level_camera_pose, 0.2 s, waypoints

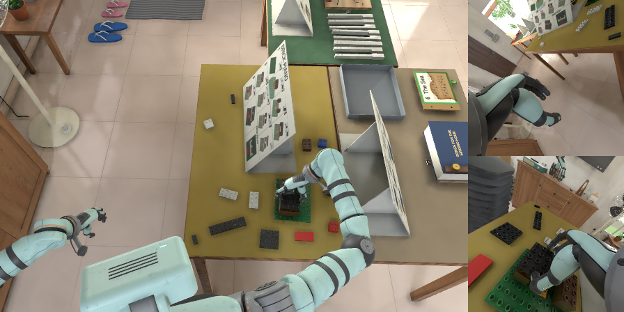R 193 1162 526, -3 95 -31, -100 0 10, 36, tips 14 6 97, 13 71 97, 5 38 54. L -419 1097 406, 0 100 0, -38 0 -92, 39, tips 12 -13 104, 18 -65 105, 3 -65 105. Base. Camera 2014, 0 86 52, 100 0 0
R548790381497595469400500510036t500500500i500500500m500500500 L395774351500600500462500408039t500500500i500500500m500500500 B500500500

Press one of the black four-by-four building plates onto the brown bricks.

R548791381497595469400500510021t500510499i501491499m500500499 Li500499500m500499500
